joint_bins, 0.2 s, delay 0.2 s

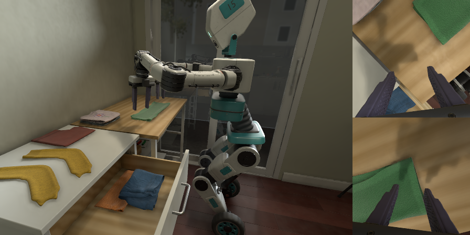R joints 89 38 -85 71 -88 91 -118, 569 -247 823, 0 9 -100, -48 -88 -8, 51. L joints 92 51 -79 98 90 -98 14, 498 262 888, 10 -2 -100, -54 -84 -3, 66. Torso joints 240. Base. Camera 81 1098 1163, 23 -91 -34, -97 -26 3

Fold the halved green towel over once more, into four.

126 131 130 130 129 127 107 92 128 140 131 136 129 128 144 122 128 128 128 128
